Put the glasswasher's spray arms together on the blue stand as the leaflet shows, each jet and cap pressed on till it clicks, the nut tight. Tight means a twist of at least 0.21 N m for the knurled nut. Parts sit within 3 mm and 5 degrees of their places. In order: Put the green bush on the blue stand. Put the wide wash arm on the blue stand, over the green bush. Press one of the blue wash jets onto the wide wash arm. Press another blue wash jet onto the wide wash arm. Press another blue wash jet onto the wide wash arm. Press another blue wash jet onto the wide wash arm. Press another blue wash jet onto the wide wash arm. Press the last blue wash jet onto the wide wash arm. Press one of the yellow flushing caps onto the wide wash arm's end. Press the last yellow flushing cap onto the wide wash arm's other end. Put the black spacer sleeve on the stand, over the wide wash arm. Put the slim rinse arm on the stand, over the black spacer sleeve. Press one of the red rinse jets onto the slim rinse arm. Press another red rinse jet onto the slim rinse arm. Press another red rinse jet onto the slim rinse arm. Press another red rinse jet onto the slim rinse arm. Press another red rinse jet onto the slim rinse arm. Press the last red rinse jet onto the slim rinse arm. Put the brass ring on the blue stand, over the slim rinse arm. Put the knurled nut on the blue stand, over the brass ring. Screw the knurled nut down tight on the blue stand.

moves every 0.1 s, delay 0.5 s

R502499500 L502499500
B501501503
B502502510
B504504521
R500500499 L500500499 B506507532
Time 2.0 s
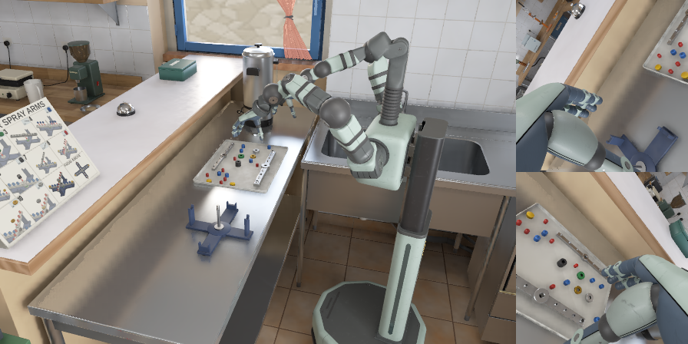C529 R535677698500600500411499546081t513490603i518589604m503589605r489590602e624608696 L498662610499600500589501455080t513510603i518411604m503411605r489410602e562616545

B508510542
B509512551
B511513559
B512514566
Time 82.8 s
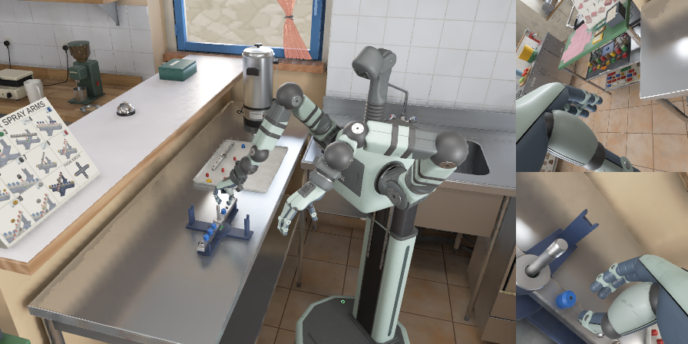C529 R472728602498600501407498537025t513521604i520558605m506560605r492534551e533621599 L530662475499600500591501542080t513510603i518411604m503411605r489410602e621616486

R506495555500505500500
R506495556500505500500
R505496556500505500500
R505496557500505500500
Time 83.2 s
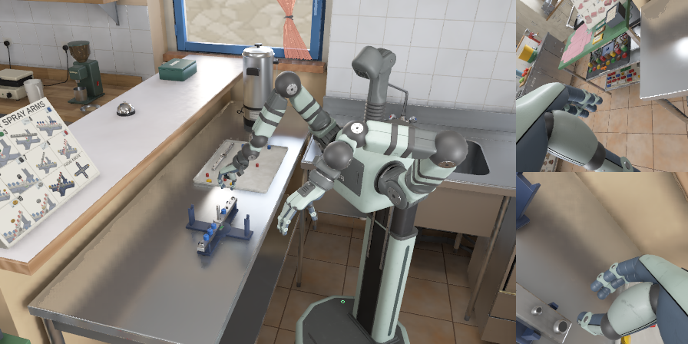C529 R475724628498600501410498544026t513520604i520559605m506559606r492533555e532615618 L530662476499600500591501542080t513510603i518411604m503411605r489410602e620616486

R505497556500505500500e502502523
R505497556500505500500e496504509
R506497556500505500500e492507507
R506498555500505500500e492509514
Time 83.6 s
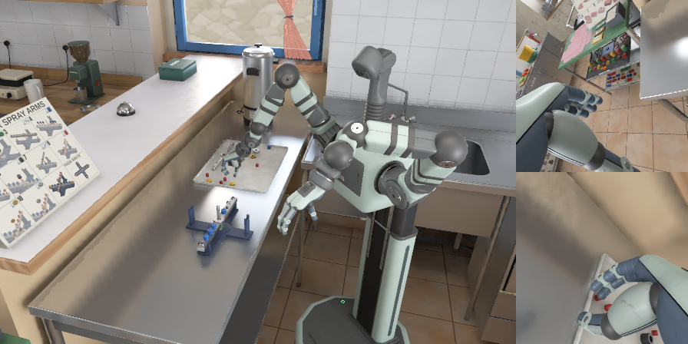C529 R477722652498600501414498551026t513520604i520559605m506559606r492533555e533613635 L530662476499600500591501542080t513510603i518411604m503411605r489410602e620616486

R506499556500505500500e491511517
R506499556500505500500e491513519
R505499557500505500500e495514525
R505500556500505500500e497515529
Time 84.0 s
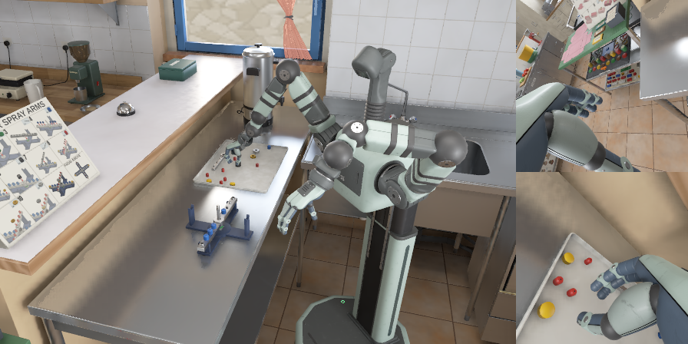C529 R479721676499600501418498557026t513520604i520559605m506559606r492533555e533614643 L530662476499600500591501542080t513510603i518411604m503411605r489410602e620616486

R506501555500505501500e493519526
R506501556500505501500e493521526
R506502556500505500500
R506503556500505500500
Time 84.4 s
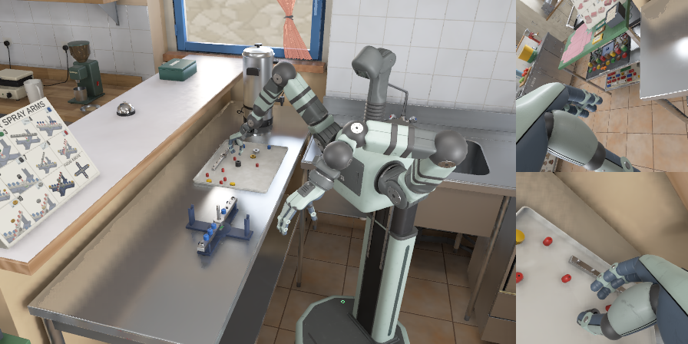C529 R482720699499600501422499562026t513520604i520559605m506559606r492533555e530619652 L530662476499600500591501542080t513510603i518411604m503411605r489410602e620616486

R506505556500506501500
R506507555500506501500
R506509554501505500500
R506512552501505500500e504540531
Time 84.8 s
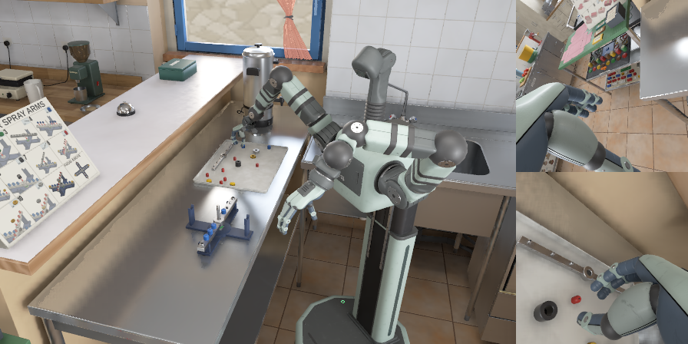C529 R484721720499600501426499567026t513520604i520559605m506559606r492533555e529625660 L530662476499600500591501542080t513510603i518411604m503411605r489410602e620616486

R505515545501505501500e505542528
R504517535500504501500
R503517523
R503515513501501501500
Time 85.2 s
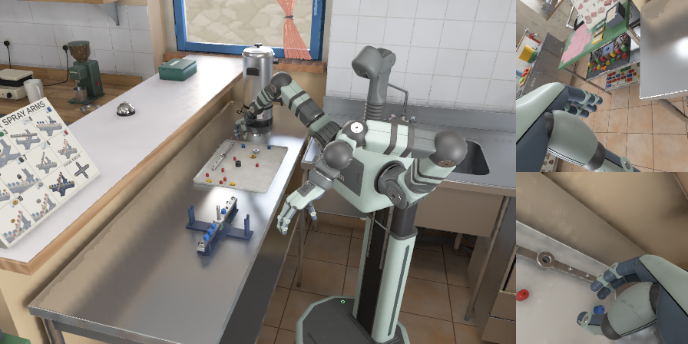C529 R486723744499600500431500573026t513520604i520559605m506559606r492533555e531636675 L530662476499600500591501542080t513510603i518411604m503411605r489410602e620616486

R502510505501501500500
hold
hold
hold
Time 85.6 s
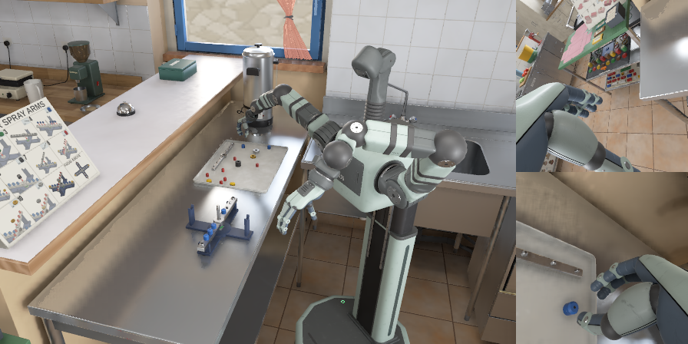C529 R488730762499600500436500577026t513520604i520559605m506559606r492533555e534653687 L529662476499600500591501542080t513510603i518411604m503411605r489410602e620616485

hold
hold
R502498498
hold
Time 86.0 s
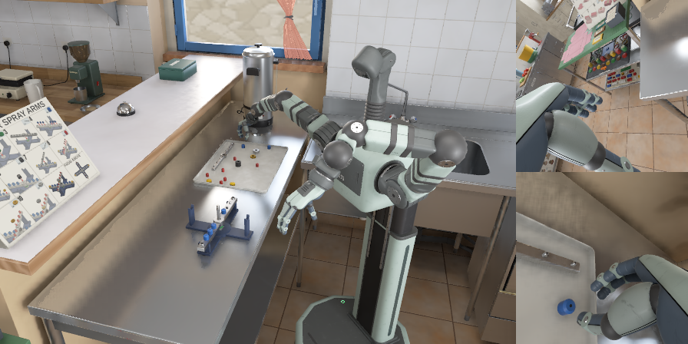C529 R488735766500600500437500578026t513520604i520559605m506559606r492533555e536659690 L529662476499600500591501542080t513510603i518411604m503411605r489410602e620616485

hold
hold
hold
R499509498
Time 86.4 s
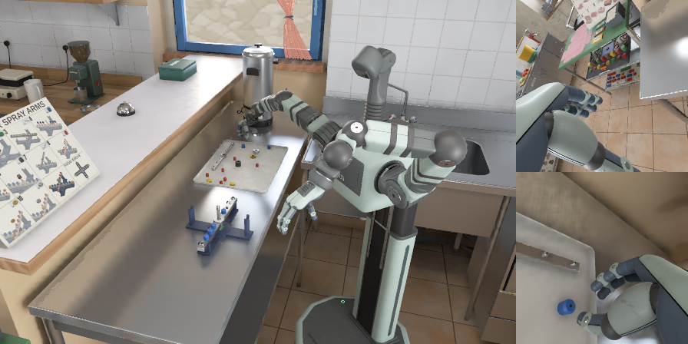C529 R489735766500600500437499578026t513520604i520559605m506559606r492533555e535659690 L529662476499600500591501542080t513510603i518411604m503411605r489410602e620616485

R497519497
R499521498501499500500
R501518500t500502500i500499500m500497500
R501514500500500500500t500505500i500496500m500494500
R502510499t500505500
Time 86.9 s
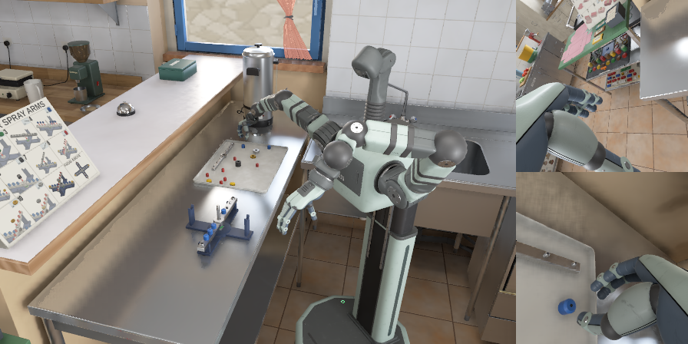C529 R489734766500600500437499578026t513520604i520559605m506559606r492533555e535658690 L529662476499600500591501542080t513510603i518411604m503411605r489410602e620616485

R502504499t500505500i500496500m500494499
R502501499t500504500i500496500m500494499
Rt500504500i500496500m500494500
Rt500499500i500495500m499500500
